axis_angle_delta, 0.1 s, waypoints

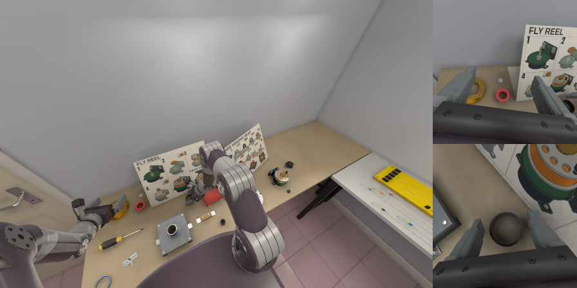R 466 -75 34, 29 51 -81, 87 -49 0, 74. L 488 248 271, 85 -24 -47, -28 -96 -1, 94. Base. Camera 17 -36 889, 65 -33 -69, -45 -89 0

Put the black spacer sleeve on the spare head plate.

right position: 0.0 0.1 -1.2; rotation: -0.29 -0.94 -0.14 0.2
left position: 0.0 0.0 0.0; rotation: 0.17 -0.95 -0.24 0.1
base: 0.1 0.0 0.0
